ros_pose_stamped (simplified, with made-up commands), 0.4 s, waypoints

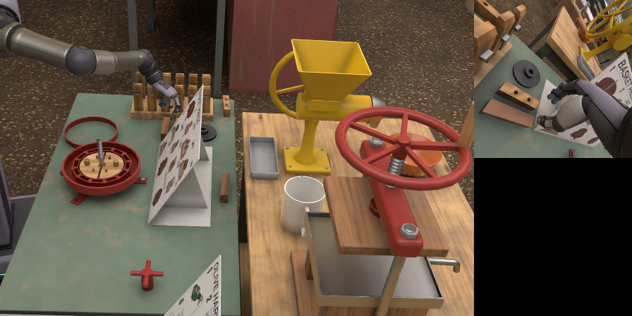R 595 -189 122, -6 -6 -100, 82 -58 -1, 34, tips 12 16 104, 19 63 105, 5 63 105, -8 34 55. Base. Camera 300 -1901 1225, 25 76 -60, 96 -27 6
pose: {position: {x: 0.5950, y: -0.1895, z: 0.1223}, orientation: {x: 0.888, y: 0.459, z: -0.037, w: 0.012}}
gripper: {position: 0.0340}
thumb: {thumb_x: 0.0124, thumb_y: 0.0161, thumb_z: 0.1043}
index: {index_x: 0.0195, index_y: 0.0626, index_z: 0.1051}
middle: {middle_x: 0.0055, middle_y: 0.0628, middle_z: 0.1051}
ring: {ring_x: -0.0083, ring_y: 0.0337, ring_z: 0.0551}
base: {forward: 0.0000, left: 0.0000, turn_left: 0.000}

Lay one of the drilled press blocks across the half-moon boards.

pose: {position: {x: 0.6251, y: -0.2095, z: 0.0642}, orientation: {x: 0.803, y: 0.594, z: -0.044, w: 0.029}}
gripper: {position: 0.0341}
thumb: {thumb_x: 0.0125, thumb_y: 0.0161, thumb_z: 0.1043}
index: {index_x: 0.0195, index_y: 0.0627, index_z: 0.1050}
middle: {middle_x: 0.0055, middle_y: 0.0629, middle_z: 0.1050}
ring: {ring_x: -0.0083, ring_y: 0.0337, ring_z: 0.0545}
base: {forward: 0.0000, left: -0.0001, turn_left: 0.000}
